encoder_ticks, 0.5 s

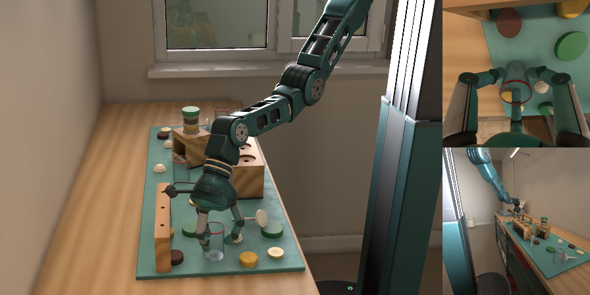R joints -40 39 48 12 -49 161, 506 381 61, 0 0 -100, -58 -81 0, 43, tips 0 -31 152, 26 15 152, -25 15 152. Torso joints 787. Base. Camera 599 1333 703, -10 -91 -40, -99 11 0
1592,2495,2593,2187,1492,3877,43,0,-31,152,26,15,152,-25,15,152,787,0,0,2048

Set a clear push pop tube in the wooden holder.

1622,2430,2802,2151,1344,3886,28,0,-21,149,14,8,147,-14,8,147,787,0,0,2048
